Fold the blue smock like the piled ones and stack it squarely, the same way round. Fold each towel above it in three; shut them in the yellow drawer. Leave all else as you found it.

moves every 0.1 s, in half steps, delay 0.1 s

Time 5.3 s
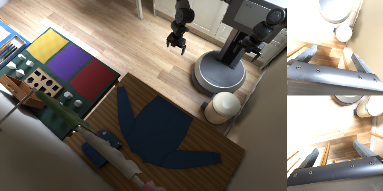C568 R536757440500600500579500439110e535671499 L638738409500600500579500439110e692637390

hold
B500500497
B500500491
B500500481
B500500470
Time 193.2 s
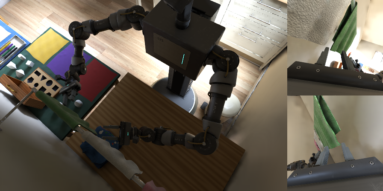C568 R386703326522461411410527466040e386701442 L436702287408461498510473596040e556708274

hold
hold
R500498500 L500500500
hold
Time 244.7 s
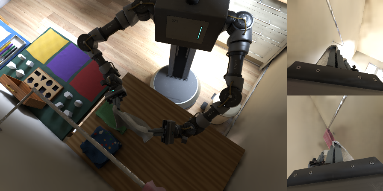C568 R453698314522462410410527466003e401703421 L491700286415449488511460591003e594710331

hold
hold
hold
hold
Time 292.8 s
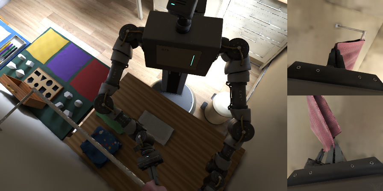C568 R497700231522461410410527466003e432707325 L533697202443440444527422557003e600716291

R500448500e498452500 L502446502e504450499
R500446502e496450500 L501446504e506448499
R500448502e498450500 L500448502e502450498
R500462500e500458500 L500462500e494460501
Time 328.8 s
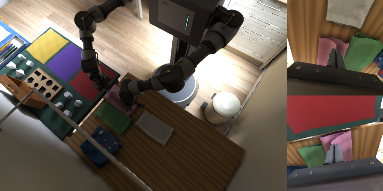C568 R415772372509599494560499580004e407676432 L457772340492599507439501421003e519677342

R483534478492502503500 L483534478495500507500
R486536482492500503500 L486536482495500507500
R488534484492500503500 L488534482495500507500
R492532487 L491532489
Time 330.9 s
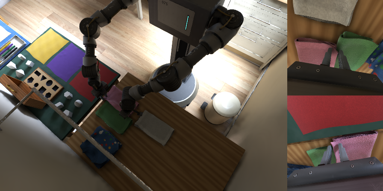C568 R407782362503598480560515579022e410684429 L450783330480598497440486421022e517687348

R495460493487500510500 L495460493487500510500
R502444502483500508500 L502444502488500513500e541450447
R511434511481498504500 L508434513492502517500e546446439
R514432518482498502500 L514432518494504517500
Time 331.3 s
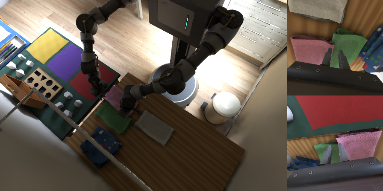C568 R406775360497596471559525577022e406680435 L448776328473596489441475423022e522681340

R514436516484496502500 L514436518496504516500
R509460511490498501500 L511460511497502510500
L503484504
hold
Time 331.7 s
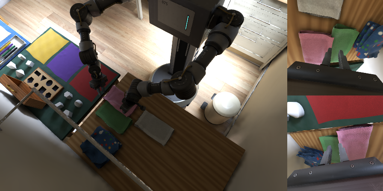C568 R408763364496592461557535575022e399674446 L451763331463592486443466425022e531672331

hold
hold
hold
hold
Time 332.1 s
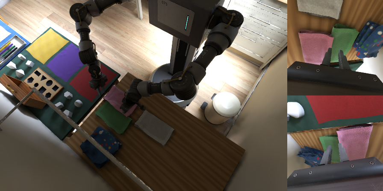C568 R408763363496592461557534575022e399675446 L450763331463592486443466425022e531672331

L502500500
R502500500
hold
hold
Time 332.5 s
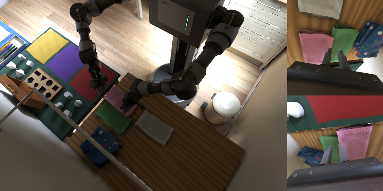C568 R409763364496592461557534575022e399675446 L451763331463592486443466425022e531672331

hold
L534498516502502502512
L568496533501502506500
L590496541501502508500e573490451
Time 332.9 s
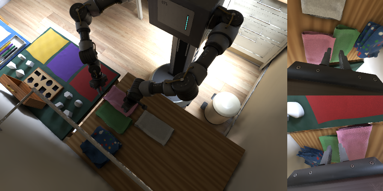C568 R408763364496592461557534575022e399675446 L455763334463592486443466425032e532672329

L591496544501502508500
L589496543501504506500
L585496543499504506500
L585498543501502506500
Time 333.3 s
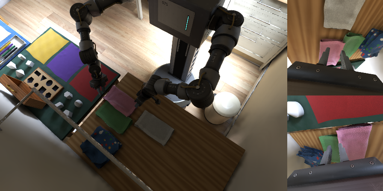C568 R409763364496592461557534575022e399675446 L473762342457589487444462426034e547671321

L587498543501502508500
L588496541501502508500e559506477
L588496541501502506500
L585496543501504506500
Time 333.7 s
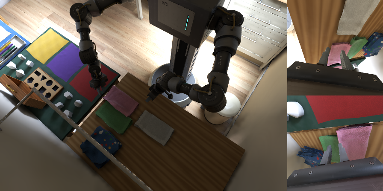C568 R409763364496592461557534575022e399675446 L490761351452587488445459427034e559673316

L583502545499504508500
L571518541497504512500
L560536538492506515500
L548542532492504515500
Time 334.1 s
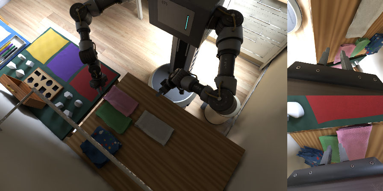C568 R409763364496592461557534575022e399675446 L506763360446583488446455429034e571679313

L539536525492504515500
L533530522492504513500
L534528518492504513500e653620582
L532528518492504513500
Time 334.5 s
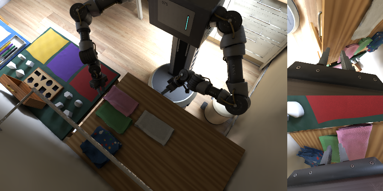C568 R409763364496592461557534575022e399675446 L514771365438577486448446433034e599706320

R498500502 L532530516492502515500
L538534519490502517500
L547542524488504519500
L547552524483504520500
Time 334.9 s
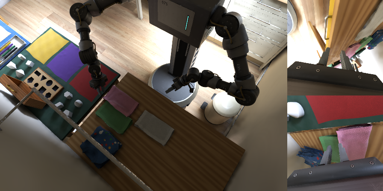C568 R409763364496592461557534575022e399675446 L521777370431571484452439437034e622724339

L538564521481504522500
L528572518481502520500
L526574515481502520500e514528548
L521556513486502514500
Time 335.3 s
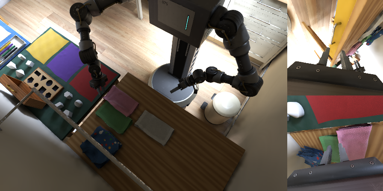C568 R409763364496592461557534575022e399675446 L529790374422559478459426447034e634732355

L511528507493502507500
L504508502
hold
L500500500500500500500
hold
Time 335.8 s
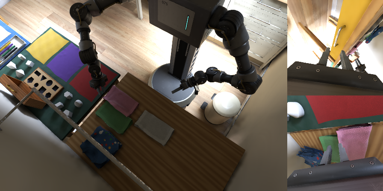C568 R409763364496592461557534575022e399675446 L531796376419553476463421451034e635734359

L496502500498500502493
L485512492493498505500
L472524482487498508500
L465530477482498512500
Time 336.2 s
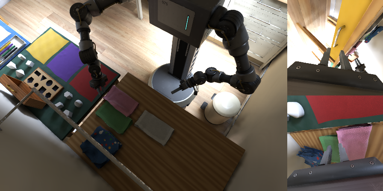C568 R409763364496592461557534575022e399675446 L529797374418551474465419453027e634735360

L463532475480498514500
L465532477480496512500
L466530480480496512500
L479518487
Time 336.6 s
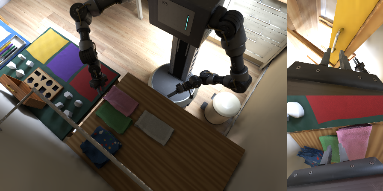C568 R409763364496592461557534575022e399675446 L522804370414539466473411464027e627742365

L493506495
L500500498
hold
hold
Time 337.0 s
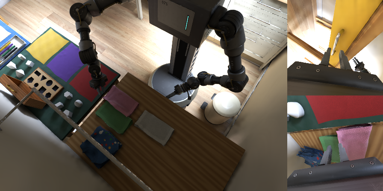C568 R409763364496592461557534575022e399675446 L520806368414536464475409467027e623745368

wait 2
L498500500
L498502498
hold
L500500500
hold
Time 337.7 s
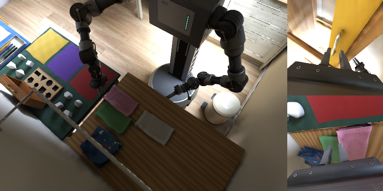C568 R409763364496592461557534575022e399675446 L520806368414536464475409467027e623745368

hold
L489504495
L475510491
L467512488
L467514488
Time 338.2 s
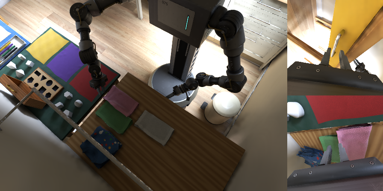C568 R409763364496592461557534575022e399675446 L517807367414536465475409467027e621746367

L468512486
L469512488
L481506492
hold
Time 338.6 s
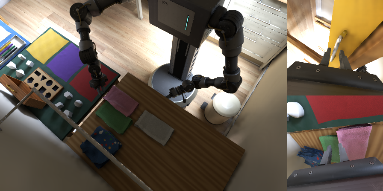C568 R409763364496592461557534575022e399675446 L510810364414536464475409467027e616748367

L500500500
hold
hold
L500500500500500500473
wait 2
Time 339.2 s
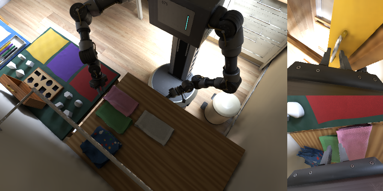C568 R409763364496592461557534575022e399675446 L510810364414536464475409467027e615748367

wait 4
L498494498498500502500
hold
hold
L505494507
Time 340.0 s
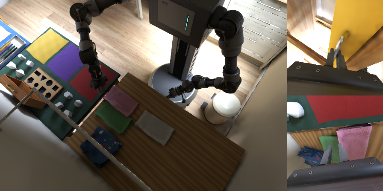C568 R409763364496592461557534575022e399675446 L510810364414537465475409467010e615748368

L514494518
L526494533e515500512
L538494549
L543494558
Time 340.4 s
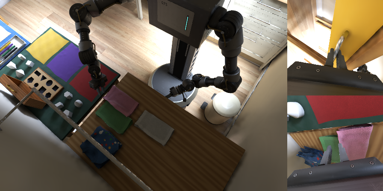C568 R408764363496592461557534575022e399675446 L512810367414536464475409468010e616748369

L545494560
L547494562
L547494562
L547494562
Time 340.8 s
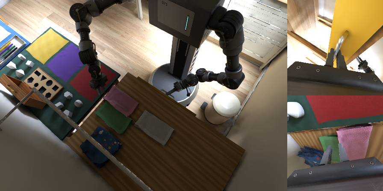C568 R408763363496592461557534575022e399675446 L521810378414536464475409468010e621749375

L547494562e524500531
L547494562
L547494562
L547494562
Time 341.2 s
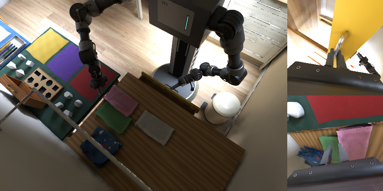C568 R408763363496592461557534575022e399675446 L529810389414536464475409468010e626749381

L546494564
L546494564
L543494562
L529494544
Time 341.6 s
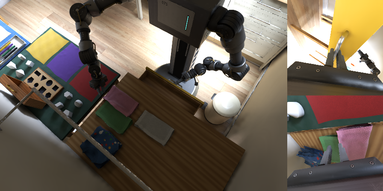C568 R409763363496592461557534575022e399675446 L538810400414536464475409468010e630749389

hold
hold
hold
L517494526
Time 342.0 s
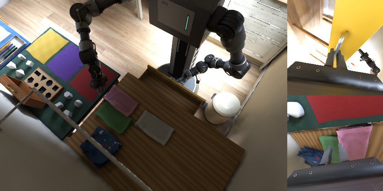C568 R409763363496592461557534575022e399675446 L540810403414536464475409468010e632748392

L529494544e511498522
L539494557
L537494555
L537494555e528488548
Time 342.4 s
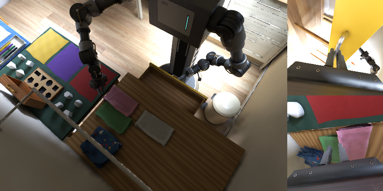C568 R408763364496592461557534575022e399675446 L544810408414536464475409468010e634748396

L537494555
L539494557
L536494553
L524494537e516490530
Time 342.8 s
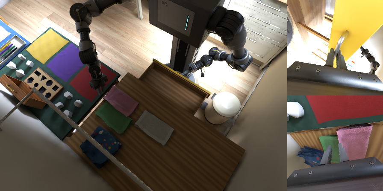C568 R409763364496592461557534575022e399675446 L552810418414536464475409468010e638746404

L511494522
hold
hold
L507496509500502500517
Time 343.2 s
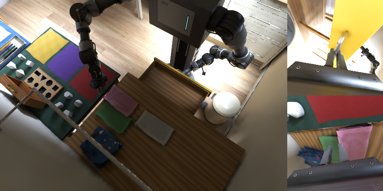C568 R409763364496592461557534575022e399675446 L554810420414536464475409468010e639745408

L511496509
L521490513
L527488511500500500500
L529486512
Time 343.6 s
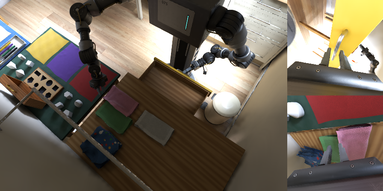C568 R409763364496592461557534575022e399675446 L556809422414536464475409468027e641744408

L529484510502500498500e531478510
L524472499509500493500
L520460486518500486500
L519454478522500483500
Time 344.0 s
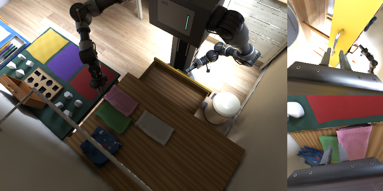C568 R409763364496592461557534575022e399675446 L561806423415538465474410466027e647740408

L519452478524500483500
L519452480524500483500
L518454482522500485500
L511468489513500490500
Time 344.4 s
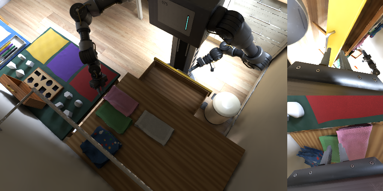C568 R409763364496592461557534575022e399675446 L565795419421556474462423450027e655732396

hold
hold
L500500500
hold
R509500495503496504536 L494496483501500494531
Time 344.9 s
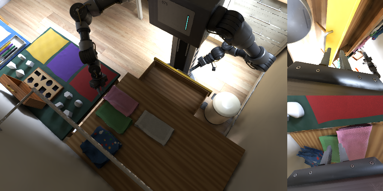C568 R409763364496592461557534575022e399675446 L566792418423559476459426447027e658729392

R524502487507488511500 L484486454504500484500
R537504478510480517500 L474478430505500476500
R541504475511480522500 L471476422505502474500
R543504475511480522500 L472476420505502472500
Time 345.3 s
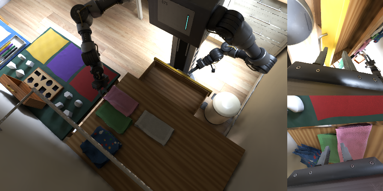C568 R412764362493593464549535580041e401674441 L564790410429567477453431445053e657728387

R541502479511480522500e541484433 L471474422505500472500e476510449
R539502479513478522500 L471476424503506476500e467508441
R539502477511480522500 L471482422495514479500e469498424
R541504477512480520500 L472486414488522482500
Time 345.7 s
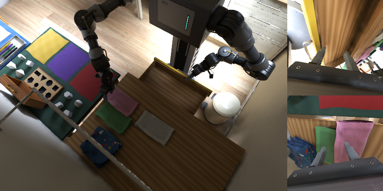C568 R421764357483594470531534589058e410671427 L558785394442579481440443444058e653729377

R541504477512480520500 L471486412488524484500
R537502478512480520500 L474488418488524484500
R535502480510482517500 L477490427490522485500e459426378
R531502482510484517500 L480492437490520487500e457424392
